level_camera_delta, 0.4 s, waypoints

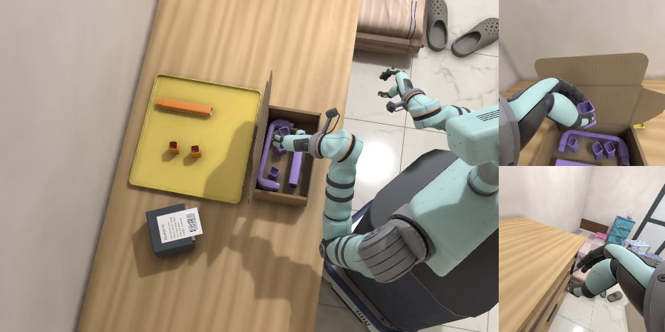R 340 1636 747, -51 83 24, 20 -15 97, 33, tips 13 16 104, 18 62 105, 4 62 105. L 62 1567 582, -25 76 60, 95 7 30, 20, tips 12 -24 104, 17 -56 105, 3 -56 105. Base. Camera 2567, -2 95 30, 100 2 0

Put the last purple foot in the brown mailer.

R500500500500500500501t500500500i500500500m500500500 L482630486494495490485t501482494i500513496m500507497 B500500500
